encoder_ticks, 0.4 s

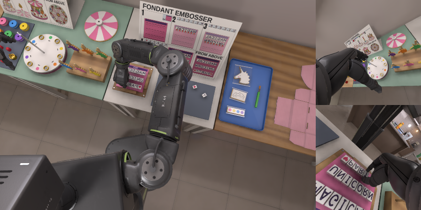R joints 86 27 -117 77 130 -76 -120, 450 -119 39, 0 1 -100, -91 41 0, 8, tips 13 25 104, 13 53 105, 6 38 53, -9 35 47, -18 35 43. L joints 132 54 -115 116 83 -70 62, 511 205 350, 0 0 -100, -100 0 0, 81, tips 13 10 103, 18 -89 104, 3 -90 105, -11 -90 102, -24 -88 86. Torso joints 782. Base. Camera 140 -239 909, 20 -2 -98, -17 -99 -1
3025,2352,714,2919,3529,1188,679,8,13,25,104,13,53,105,6,38,53,-9,35,47,-18,35,43,3552,2668,742,3369,2997,1249,2755,81,13,10,103,18,-89,104,3,-90,105,-11,-90,102,-24,-88,86,782,0,0,2048

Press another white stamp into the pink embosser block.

3015,2348,715,2909,3525,1190,675,0,13,26,104,13,53,106,6,38,53,-9,35,47,-18,35,42,3551,2666,742,3366,2997,1250,2754,81,13,10,103,18,-89,104,3,-90,105,-11,-90,102,-24,-88,86,781,0,0,2048
